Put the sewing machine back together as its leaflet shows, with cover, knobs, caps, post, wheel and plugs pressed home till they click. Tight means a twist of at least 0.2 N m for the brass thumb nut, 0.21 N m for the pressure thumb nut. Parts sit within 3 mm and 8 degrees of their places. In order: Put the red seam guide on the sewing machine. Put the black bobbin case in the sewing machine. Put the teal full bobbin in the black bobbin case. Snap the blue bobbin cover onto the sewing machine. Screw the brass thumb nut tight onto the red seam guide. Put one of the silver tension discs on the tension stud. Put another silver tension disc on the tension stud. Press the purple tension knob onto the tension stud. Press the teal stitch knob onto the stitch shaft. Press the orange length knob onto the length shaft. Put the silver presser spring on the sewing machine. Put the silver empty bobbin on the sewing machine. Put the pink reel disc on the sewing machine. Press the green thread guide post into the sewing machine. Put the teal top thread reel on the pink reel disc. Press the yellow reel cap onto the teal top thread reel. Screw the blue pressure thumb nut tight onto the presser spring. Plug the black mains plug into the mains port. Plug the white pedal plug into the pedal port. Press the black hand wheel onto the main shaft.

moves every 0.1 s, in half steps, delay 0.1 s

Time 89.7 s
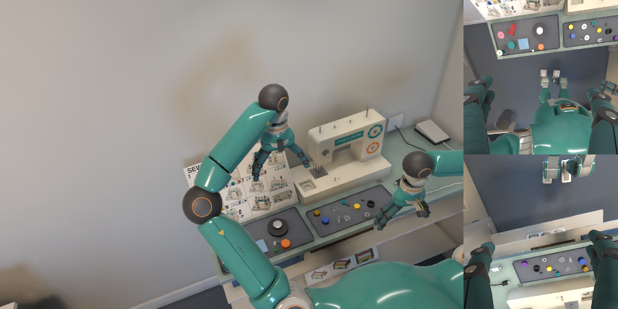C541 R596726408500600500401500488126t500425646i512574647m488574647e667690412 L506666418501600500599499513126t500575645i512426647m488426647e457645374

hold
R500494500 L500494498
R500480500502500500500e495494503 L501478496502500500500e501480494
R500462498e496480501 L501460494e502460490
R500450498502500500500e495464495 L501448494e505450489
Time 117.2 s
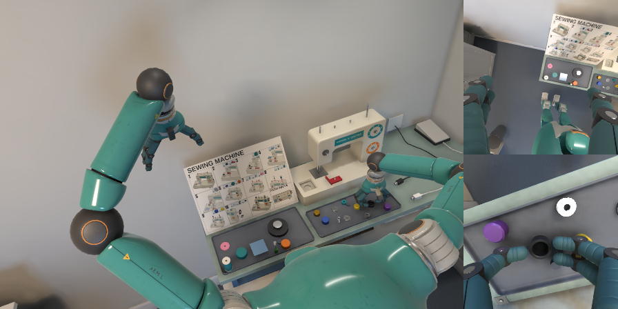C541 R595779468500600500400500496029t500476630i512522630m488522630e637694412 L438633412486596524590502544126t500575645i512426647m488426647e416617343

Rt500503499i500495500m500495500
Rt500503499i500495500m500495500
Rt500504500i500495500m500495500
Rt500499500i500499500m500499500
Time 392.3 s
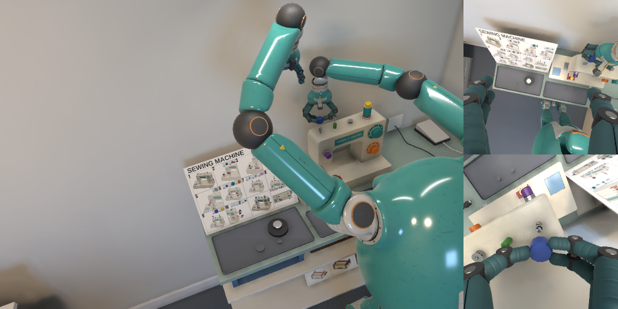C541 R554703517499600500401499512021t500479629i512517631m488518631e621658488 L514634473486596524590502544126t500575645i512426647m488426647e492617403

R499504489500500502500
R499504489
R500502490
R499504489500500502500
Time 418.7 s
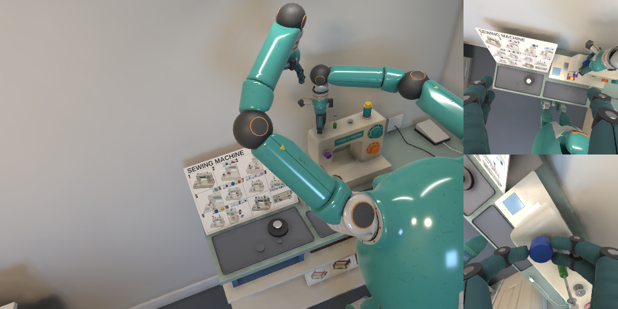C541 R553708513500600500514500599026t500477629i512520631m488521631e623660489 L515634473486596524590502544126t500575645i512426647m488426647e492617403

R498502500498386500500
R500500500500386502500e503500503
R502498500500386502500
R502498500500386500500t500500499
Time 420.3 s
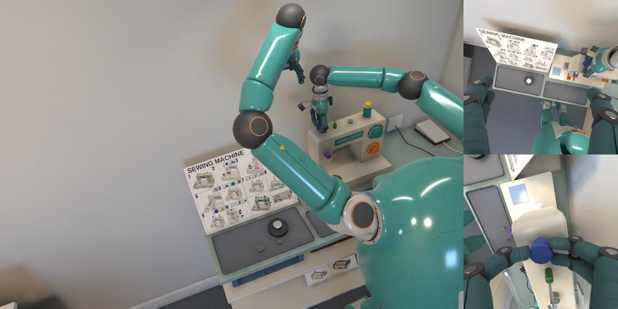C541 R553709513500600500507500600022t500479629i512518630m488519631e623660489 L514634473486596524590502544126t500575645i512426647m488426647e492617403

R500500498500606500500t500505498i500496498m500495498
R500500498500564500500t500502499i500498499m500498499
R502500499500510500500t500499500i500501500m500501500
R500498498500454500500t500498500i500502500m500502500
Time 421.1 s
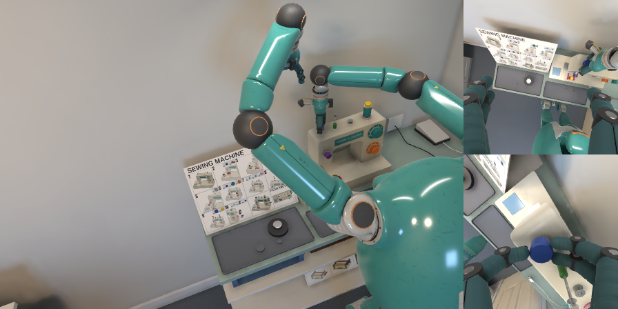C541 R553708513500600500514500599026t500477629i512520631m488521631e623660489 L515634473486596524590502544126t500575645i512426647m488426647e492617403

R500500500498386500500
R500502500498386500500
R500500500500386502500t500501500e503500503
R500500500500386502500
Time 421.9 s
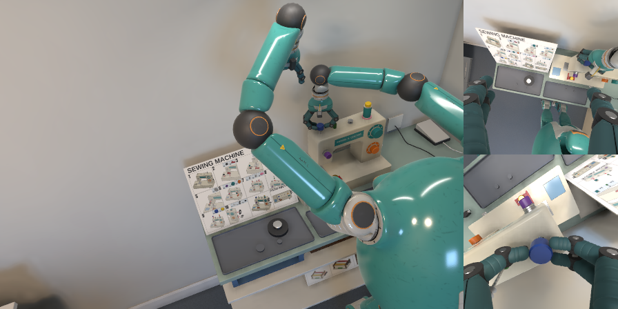C541 R553708512500600500401500516024t500477629i512518631m488519631e623662489 L515634473486596524590502544126t500575645i512426647m488426647e492617403

R502500500500586500500t500505498i500498498m500498498e500492500
R502500500500606500500t500508497i500496498m500495497
R502500500500612498500t500506497
R502500500500614498500t500506497m500494497
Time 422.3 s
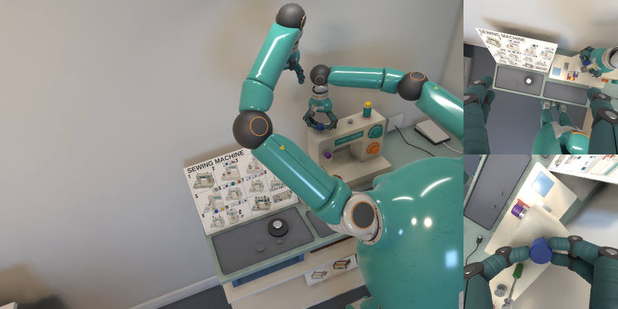C541 R553708513500600500430500571022t500479629i512517630m488519631e623661489 L514634473486596524590502544126t500575645i512426647m488426647e492617403

R502500500502616500500t500507497i500494497m500493497e502490500
R502500500502616500500i500493497
R502500499500614500500
R502500499500614500500t500507497
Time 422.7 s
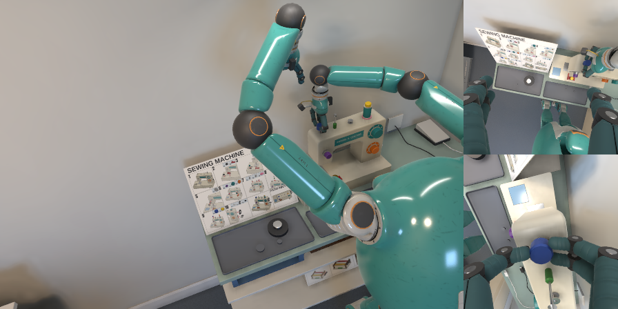C541 R553708513500600500508500600022t500479629i512517630m488519631e623660489 L514634473486596524590502544126t500575645i512426647m488426647e492617403

R502500499500606500500t500505498i500495498m500494498e502490499
R502500499500562500500t500502499i500498499m500498499
R503500497500510500500t500499500i500501500m500501500
R503500497500456500500t500498500i500502500m500502500
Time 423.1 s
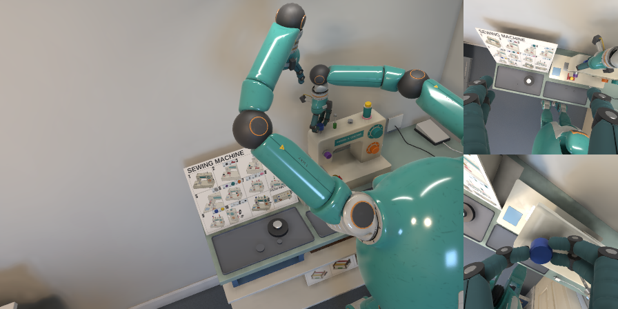C541 R553708513500600500562500579022t500479629i512518631m488519631e623659489 L514634473486596524590502544126t500575645i512426647m488426647e492617403

R502500499498414500500
R500500498498394500500
R498500500500388500500
R500500500500386500500e502500500
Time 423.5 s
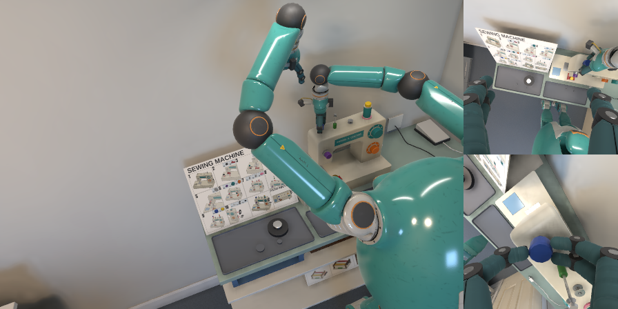C541 R553708513500600500514500599026t500477629i512520631m488520631e623660489 L515634473486596524590502544126t500575645i512426647m488426647e492617403

R500500500500386500500t500501500
R500500500498386500500
R500502498498384500500
R500500500498384501500e502502500
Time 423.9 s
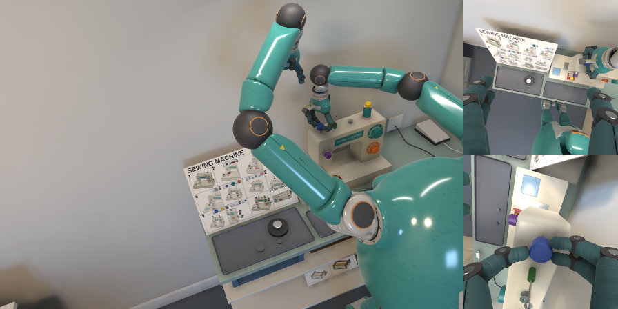C541 R553709513500600500427501568026t500477629i512520631m488521631e623662489 L515634473486596524590502544126t500575645i512426647m488426647e492617403

R500498502500394502500
R500498500500434500500
R500502500500476500500
R498500501500496500500
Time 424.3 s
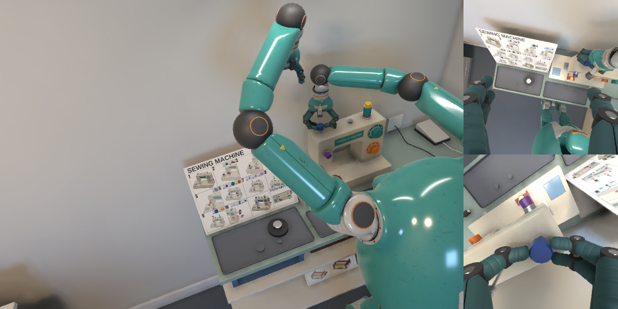C541 R553708512500600500401500513026t500477629i512520631m488521631e623662489 L515634473486596524590502544126t500575645i512426647m488426647e492617403

R500500500
R500500500t500501499
Rt500501500i500496500m500495500
R500500500500504500500i500495500
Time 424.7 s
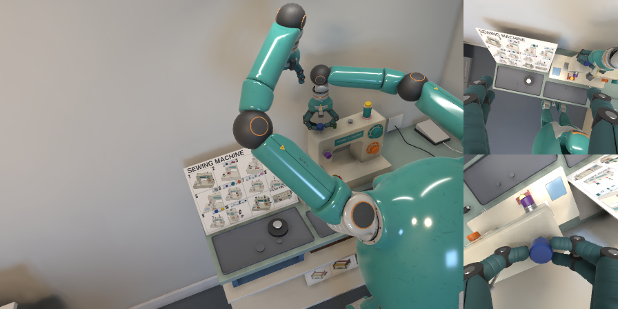C541 R553708513500600500401500513026t500477629i512520631m488521631e623662489 L515634473486596524590502544126t500575645i512426647m488426647e492617403

R500500500500514500500i500495500m500498500
R500500500500548500500t500503499i500499499m500498498
R500500500500586500500t500506498i500498498m500496497
R500500500500606500500t500507497i500497497m500495497e500492500
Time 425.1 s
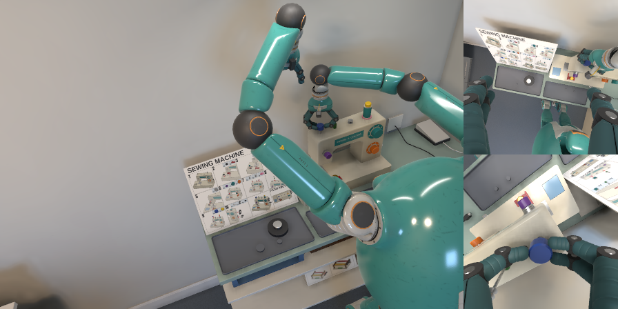C541 R553708513500600500404500529023t500477629i512517631m488519631e623662489 L514634473486596524590502544126t500575645i512426647m488426647e492617403

R500500500500612498500i500496498
R502500500502614499500t500506498i500495498m500494498
R502500500502616500500i500494498
R502500500502614500500t500507497i500493497m500493497e502490499
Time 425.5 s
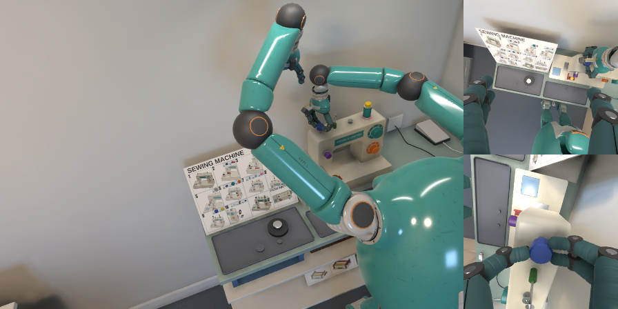C541 R553708513500600500456500590022t500479629i512518631m488519631e623661489 L514634473486596524590502544126t500575645i512426647m488426647e492617403

R502500500500614500500t500508497m500492497
R502500499500616500500t500508496i500492496
R502500499500606500500t500506497i500494497m500494497
R502500499500562500500t500502499i500498499m500498499
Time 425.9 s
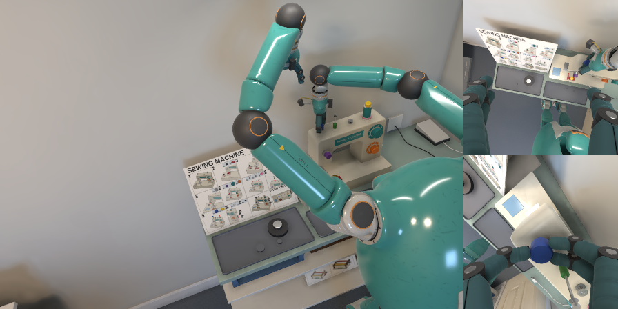C541 R553708513500600500548500588021t500479629i512518631m488519631e623659489 L514634473486596524590502544126t500575645i512426647m488426647e492617403

R503500497500510500500t500499500i500501500m500501500
R503500497500456500500t500498500i500503500m500502500e502496500
R502500499500420500500i500502500
R500500500500426500500
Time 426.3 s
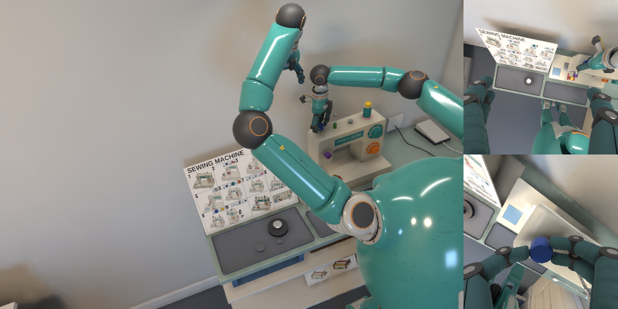C541 R553708513500600500544500590025t500477629i512520631m488520631e623659489 L515634473486596524590502544126t500575645i512426647m488426647e492617403

R500500500498448500500
R498500500498458500500
R500500500500462500500
R500500500500462500500
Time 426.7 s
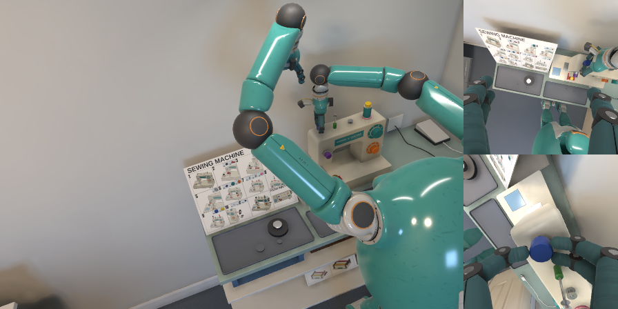C541 R553708513500600500508500600026t500477629i512520631m488521631e623660489 L515634473486596524590502544126t500575645i512426647m488426647e492617403

R500500500500458500500t500501500
R500502500500432500500e500498500
R500500500500402500500
R500498500500388500500
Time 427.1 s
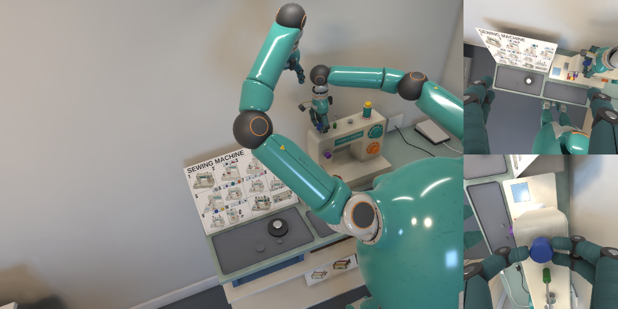C541 R553709513500600500461500592026t500478629i512520631m488521631e623660489 L515634473486596524590502544126t500575645i512426647m488426647e492617403

R500500500498386500500
R500500500498386500500e500502500
R500500500500394500500i500495499m500495499
R500500500500436500500
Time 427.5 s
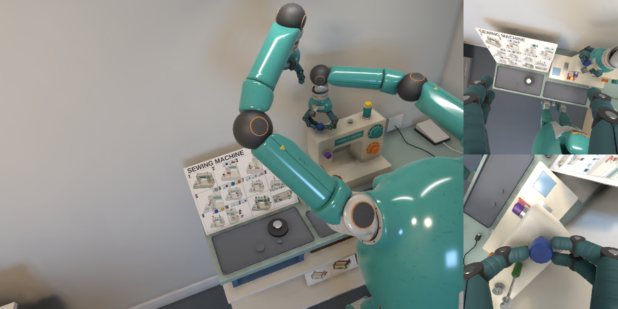C541 R553708512500600500405500533026t500478629i512520631m488521631e623662489 L515634473486596524590502544126t500575645i512426647m488426647e492617403

R500500500500490500500i500495500m500499500
R500500500500544500500t500502499i500499499m500499499
R500500500500584500500t500505498i500497498m500496498
R502500500500606500500t500507497m500494497e500492498
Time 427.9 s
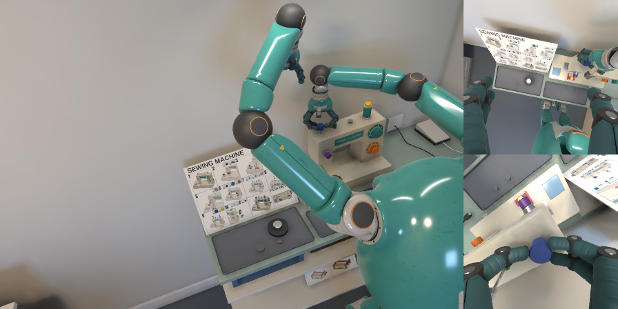C541 R553708512500600500407500537023t500478629i512517631m488519631e623662489 L514634473486596524590502544126t500575645i512426647m488426647e492617403

R501500502500614500500i500496498
R503500505502616500500t500506498m500492497
R505500503502612500500t500507497i500496498m500491496
R502500500500496500500
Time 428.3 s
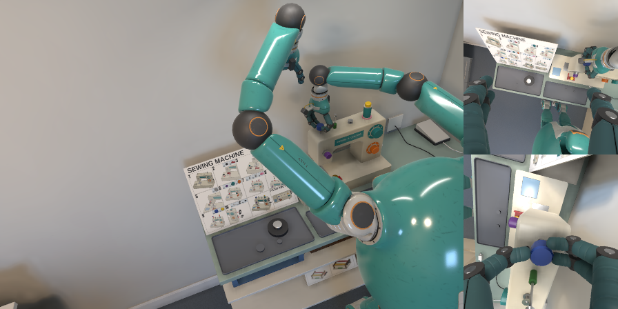C541 R552709512500600500455500589021t500480628i512515630m488520631e623661489 L514634472486596524590502544126t500575645i512426647m488426647e492617403

Ri500499499m500488495
hold
hold
hold
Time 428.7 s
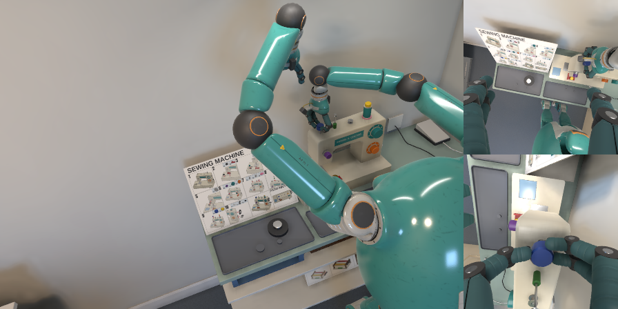C541 R552709512500600500453500588019t500481628i512514629m488521631e622662489 L515634473486596524590502544126t500575645i512426647m488426647e492617403

hold
R503500503500504500500t500511494i500495497m500485492
R503500503500512500500t500518489i500489494m500479488
R503500503500520500500t500519488i500488493
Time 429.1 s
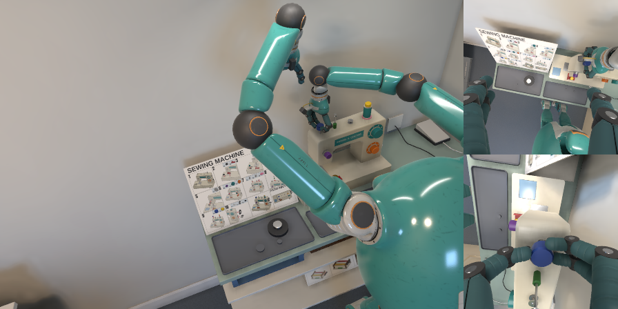C541 R552709512500600500456500590019t500481628i512513629m488520631e622662489 L514634473486596524590502544126t500575645i512426647m488426647e492617403

R503500503500524500500t500520487i500486493m500476487
R503500503502528500500i500487493e504492499
R503500503502530500500t500521487
R503500503500528500500
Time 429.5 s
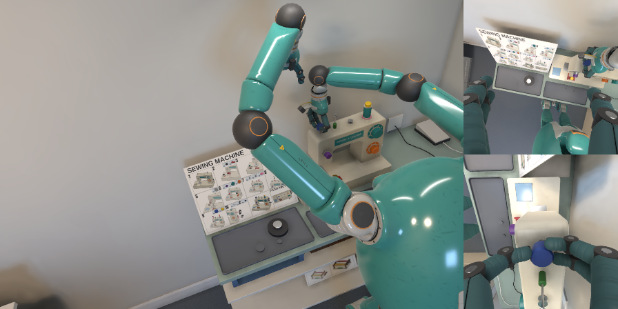C541 R552708512500600500472500596018t500481629i512512629m488521631e622661488 L514634473486596524590502544126t500575645i512426647m488426647e492617403

R505500503500522500500
R505500503500516500500
R505500503500512500500
R505500503500512500500
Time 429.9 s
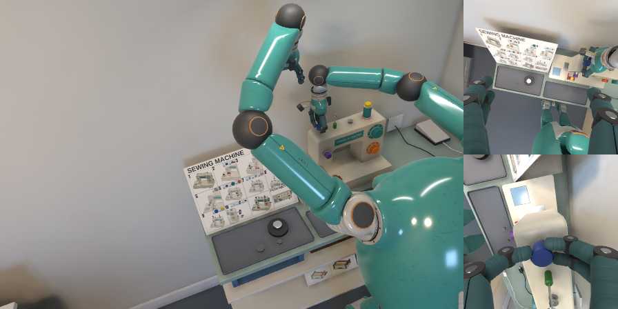C541 R552708512500600500484500599018t500481629i512512630m488521631e622661488 L514634473486596524590502544126t500575645i512426647m488426647e492617403

R505500503502512500500
R505500503502512500500
R505500503500512500500
R505500503500512500500
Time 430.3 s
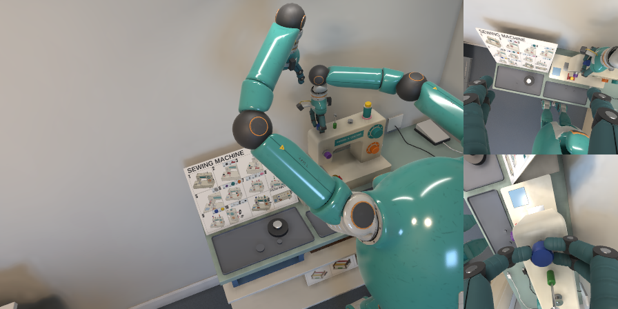C541 R552708512499600500492500600018t500481629i512512630m488521631e622661488 L514634473486596524590502544126t500575645i512426647m488426647e492617403

R505500503500512500500
R502500500500498500500i500489494m500475485
hold
hold
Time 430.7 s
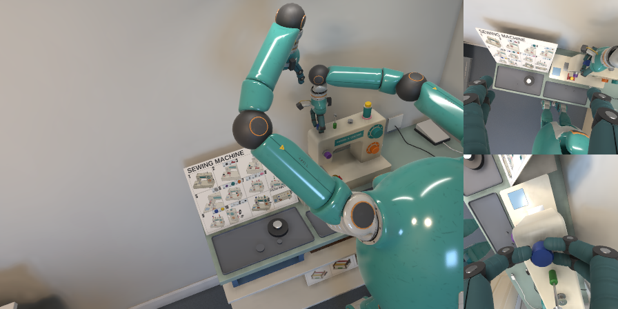C541 R552708512499600499493501600018t500481629i512512630m488521631e622661488 L514634473486596524590502544126t500575645i512426647m488426647e492617403

R502500500
hold
Rt500516490i500492496m500480490
Rt500506497i500497499m500493497
R502498500t500499500i500501500m500501500
Rt500498500i500502500m500502500
Rt500496500i500504500m500503500
Rt500496500i500505500m500504500
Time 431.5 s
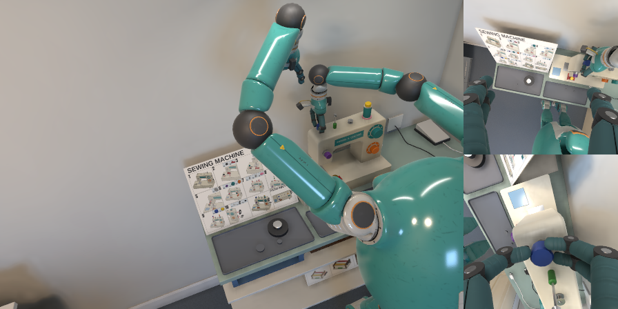C541 R552708512499600499493501600022t500479629i512513630m488523632e622661488 L514634473486596524590502544126t500575645i512426647m488426647e492617403

Ri500510500m500503499
Rt500499500m500500499
Ri500505500m500497499
hold
